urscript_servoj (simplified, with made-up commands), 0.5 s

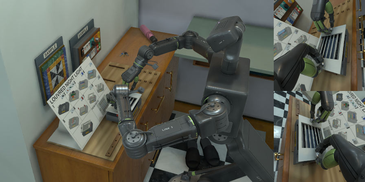R joints 75 52 -79 106 83 -52 -3, 492 -139 94, 3 4 -100, 58 81 4, 14, tips 9 32 123, 24 59 124, 6 63 125, -10 43 56, -22 42 51. L joints 74 34 -77 100 71 -57 10, 504 24 100, 3 -4 -100, -56 82 -5, 6, tips 13 -38 122, 23 -58 124, 5 -60 124, -10 -42 56, -22 -42 51. Torso joints 355. Base. Camera 60 1225 1181, 22 -76 -61, -96 -29 2
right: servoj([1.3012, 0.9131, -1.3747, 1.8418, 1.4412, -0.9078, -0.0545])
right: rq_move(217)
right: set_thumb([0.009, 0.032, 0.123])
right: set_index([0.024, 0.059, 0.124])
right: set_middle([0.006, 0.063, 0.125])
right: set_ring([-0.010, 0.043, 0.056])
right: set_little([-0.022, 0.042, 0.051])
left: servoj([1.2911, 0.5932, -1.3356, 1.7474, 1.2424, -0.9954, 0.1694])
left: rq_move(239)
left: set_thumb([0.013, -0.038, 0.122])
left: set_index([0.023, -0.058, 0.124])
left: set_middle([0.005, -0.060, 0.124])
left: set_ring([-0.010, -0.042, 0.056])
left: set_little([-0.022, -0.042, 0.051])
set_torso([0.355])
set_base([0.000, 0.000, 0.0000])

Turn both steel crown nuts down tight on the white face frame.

right: servoj([1.3141, 0.9165, -1.3955, 1.8786, 1.3343, -0.9042, 0.1250])
right: rq_move(254)
right: set_thumb([0.019, 0.046, 0.119])
right: set_index([0.022, 0.055, 0.122])
right: set_middle([0.006, 0.056, 0.122])
right: set_ring([-0.010, 0.042, 0.056])
right: set_little([-0.021, 0.041, 0.051])
left: servoj([1.2846, 0.5894, -1.3403, 1.7408, 1.2401, -0.9900, 0.1652])
left: rq_move(254)
left: set_thumb([0.018, -0.055, 0.115])
left: set_index([0.022, -0.051, 0.121])
left: set_middle([0.006, -0.051, 0.120])
left: set_ring([-0.011, -0.043, 0.055])
left: set_little([-0.021, -0.042, 0.051])
set_base([0.000, 0.000, 0.0001])
